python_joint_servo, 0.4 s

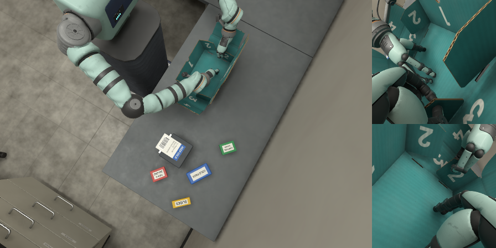R joints 73 36 -82 83 96 -40 -7, 502 3 811, 2 3 -100, 28 96 3, 81, tips 13 -12 102, 17 86 105, 3 93 103. L joints 46 44 -40 95 94 -77 -31, 511 139 846, 26 8 -96, -1 100 8, 0, tips 15 -30 90, 16 -42 91, 5 -38 53. Torso joints 247. Base. Camera 612 -402 1888, -8 14 -99, 87 50 0
right.servo_j([1.267, 0.627, -1.424, 1.445, 1.677, -0.691, -0.126])
right.gripper.move(0.081)
right.move_thumb(0.013, -0.012, 0.102)
right.move_index(0.017, 0.086, 0.105)
right.move_middle(0.003, 0.093, 0.103)
left.servo_j([0.800, 0.771, -0.695, 1.665, 1.642, -1.339, -0.534])
left.gripper.move(0.000)
left.move_thumb(0.015, -0.030, 0.090)
left.move_index(0.016, -0.042, 0.091)
left.move_middle(0.005, -0.038, 0.053)
torso.move(0.247)
base.move(0.000, 0.000, 0.000)

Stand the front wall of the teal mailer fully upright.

right.servo_j([1.291, 0.645, -1.427, 1.475, 1.692, -0.724, -0.095])
right.move_thumb(0.012, -0.015, 0.101)
right.move_index(0.018, 0.095, 0.102)
right.move_middle(0.004, 0.096, 0.102)
left.servo_j([0.802, 0.772, -0.697, 1.664, 1.644, -1.343, -0.531])
left.move_thumb(0.017, -0.042, 0.084)
left.move_index(0.018, -0.031, 0.084)
left.move_middle(0.005, -0.037, 0.053)
torso.move(0.246)
